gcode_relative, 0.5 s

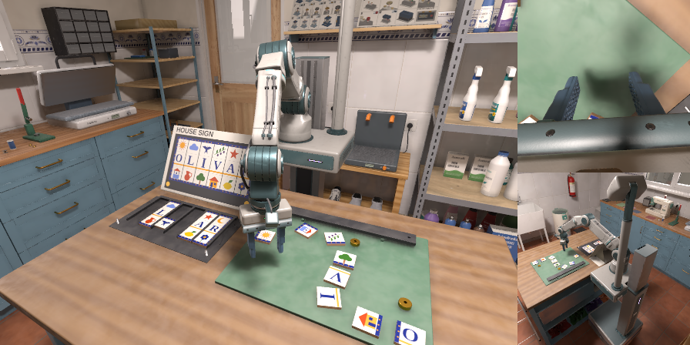R 680 177 76, 0 0 -100, 65 -76 0, 57. Base. Camera 1148 423 531, -79 -44 -43, -47 88 -3

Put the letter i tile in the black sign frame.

G91 G1 X11.9 Y124.8 Z-1.5 A0.2 B0.1 C-16.5 S56.8
